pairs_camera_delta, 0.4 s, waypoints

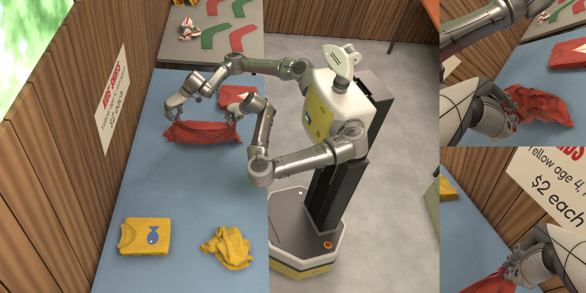R -219 -132 1925, -4 67 74, -95 19 -23, 0, tips 17 42 135, 25 55 136, 10 58 137, -11 51 132. L 74 -119 1931, -4 67 74, 73 53 -44, 0, tips 20 -57 129, 27 -66 137, 4 -56 134, -11 -54 131. Base. Camera 1590, 4 -67 -74

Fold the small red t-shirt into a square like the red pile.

R: position x=-1 y=-60 z=-6 rotation rx=-0.1 ry=+0.5 rz=-0.2 thumb thumb_x=+7 thumb_y=+47 thumb_z=-29 index index_x=-8 index_y=-29 index_z=-16 middle middle_x=-5 middle_y=-18 middle_z=-9 ring ring_x=+0 ring_y=+1 ring_z=-1 | L: position x=+3 y=-55 z=-9 rotation rx=+0.3 ry=+0.1 rz=+0.3 thumb thumb_x=+3 thumb_y=-26 thumb_z=-17 index index_x=-7 index_y=+31 index_z=-14 middle middle_x=+2 middle_y=+9 middle_z=-5 ring ring_x=+0 ring_y=+0 ring_z=+0 | base forward=+0 left=+0 turn_left=+0.0
